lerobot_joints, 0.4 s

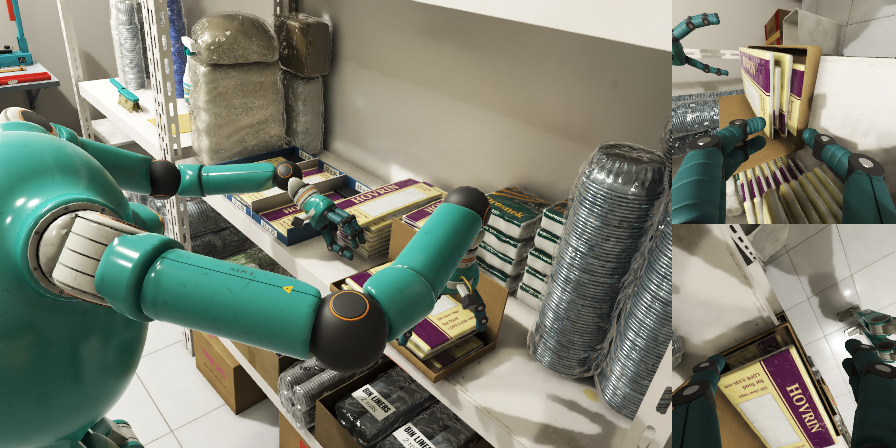R joints 66 76 -41 83 86 -97 -135, 510 -433 958, 1 1 -100, -90 43 0, 126, tips 0 -75 145, 12 74 146, -12 74 146. L joints 66 24 -39 67 95 -51 -59, 594 -94 915, 16 -88 -45, 3 46 -89, 40, tips 0 29 145, 12 -28 147, -12 -28 146. Torso joints 463. Base. Camera -99 -860 1564, 56 67 -50, 78 -62 5
{"right_j1.pos": 66.1, "right_j2.pos": 76.1, "right_j3.pos": -40.8, "right_j4.pos": 82.5, "right_j5.pos": 86.1, "right_j6.pos": -97.4, "right_j7.pos": -134.5, "right_grip.pos": 100, "right_thumb_x.pos": 0.0, "right_thumb_y.pos": -74.9, "right_thumb_z.pos": 145.3, "right_index_x.pos": 11.5, "right_index_y.pos": 73.9, "right_index_z.pos": 146.5, "right_middle_x.pos": -11.5, "right_middle_y.pos": 73.6, "right_middle_z.pos": 146.4, "left_j1.pos": 66.1, "left_j2.pos": 23.6, "left_j3.pos": -38.5, "left_j4.pos": 67.4, "left_j5.pos": 94.9, "left_j6.pos": -51.1, "left_j7.pos": -59.3, "left_grip.pos": 32, "left_thumb_x.pos": 0.0, "left_thumb_y.pos": 29.3, "left_thumb_z.pos": 145.5, "left_index_x.pos": 11.5, "left_index_y.pos": -27.7, "left_index_z.pos": 146.6, "left_middle_x.pos": -11.5, "left_middle_y.pos": -27.7, "left_middle_z.pos": 146.4, "t1.pos": 463.4, "forward.pos": 0.0, "left.pos": 0.0, "turn_left.pos": 0.0}

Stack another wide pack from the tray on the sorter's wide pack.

{"right_j1.pos": 65.2, "right_j2.pos": 76.0, "right_j3.pos": -40.9, "right_j4.pos": 83.3, "right_j5.pos": 85.9, "right_j6.pos": -96.6, "right_j7.pos": -133.9, "right_grip.pos": 100, "right_thumb_x.pos": 0.0, "right_thumb_y.pos": -74.9, "right_thumb_z.pos": 145.2, "right_index_x.pos": 11.5, "right_index_y.pos": 74.1, "right_index_z.pos": 147.0, "right_middle_x.pos": -11.5, "right_middle_y.pos": 73.9, "right_middle_z.pos": 146.7, "left_j1.pos": 66.4, "left_j2.pos": 22.9, "left_j3.pos": -38.7, "left_j4.pos": 66.8, "left_j5.pos": 94.6, "left_j6.pos": -50.8, "left_j7.pos": -59.2, "left_grip.pos": 32, "left_thumb_x.pos": 0.0, "left_thumb_y.pos": 29.4, "left_thumb_z.pos": 145.5, "left_index_x.pos": 11.5, "left_index_y.pos": -27.8, "left_index_z.pos": 146.6, "left_middle_x.pos": -11.5, "left_middle_y.pos": -28.4, "left_middle_z.pos": 146.3, "t1.pos": 463.4, "forward.pos": 0.1, "left.pos": 0.0, "turn_left.pos": 0.0}
